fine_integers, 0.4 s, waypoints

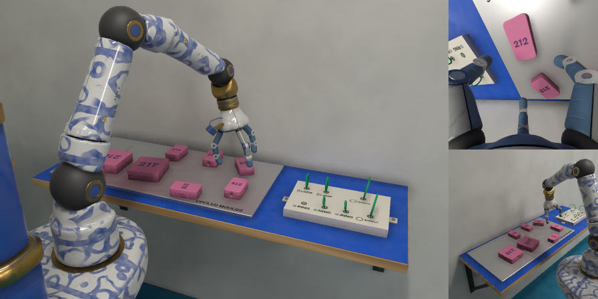R 490 -208 91, 1 -25 -97, 73 66 -16, 112, tips 0 -64 147, 55 32 147, -55 32 147. Base. Camera -530 -577 584, 85 35 -40, 38 -92 0
48972,-20793,9068,12096,27645,-3408,11156,0,-6402,14680,5515,3182,14670,-5517,3174,14669,0,0,0

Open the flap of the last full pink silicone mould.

52077,-19622,9240,20482,22105,-1807,11168,0,-6371,14676,5495,3185,14661,-5497,3214,14660,-10,-8,1
